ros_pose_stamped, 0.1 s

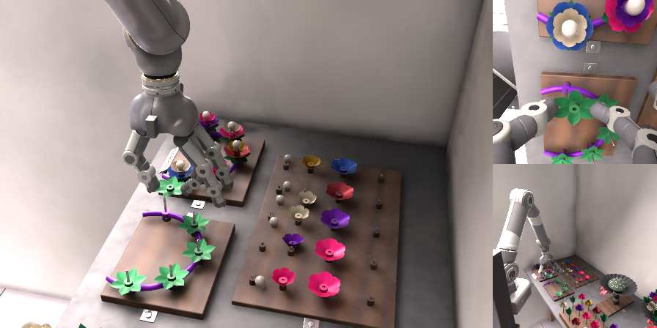R 449 -91 898, -6 -12 -99, 72 -69 4, 38, tips 0 -32 176, 30 95 176, 0 29 177, -30 95 176. Base. Camera 125 -850 1565, 43 67 -61, 84 -54 0
pose: {position: {x: 0.4488, y: -0.0911, z: 0.8983}, orientation: {x: 0.919, y: 0.389, z: -0.051, w: 0.042}}
gripper: {position: 0.0377}
thumb: {thumb_x: 0.0000, thumb_y: -0.0323, thumb_z: 0.1756}
index: {index_x: 0.0303, index_y: 0.0946, index_z: 0.1764}
middle: {middle_x: 0.0000, middle_y: 0.0287, middle_z: 0.1775}
ring: {ring_x: -0.0303, ring_y: 0.0952, ring_z: 0.1760}
base: {forward: 0.0000, left: 0.0000, turn_left: 0.000}

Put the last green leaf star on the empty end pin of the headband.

pose: {position: {x: 0.4370, y: -0.0872, z: 0.8923}, orientation: {x: 0.924, y: 0.376, z: -0.055, w: 0.041}}
gripper: {position: 0.0230}
thumb: {thumb_x: 0.0000, thumb_y: -0.0269, thumb_z: 0.1745}
index: {index_x: 0.0303, index_y: 0.0949, index_z: 0.1762}
middle: {middle_x: 0.0000, middle_y: 0.0212, middle_z: 0.1754}
ring: {ring_x: -0.0303, ring_y: 0.0949, ring_z: 0.1762}
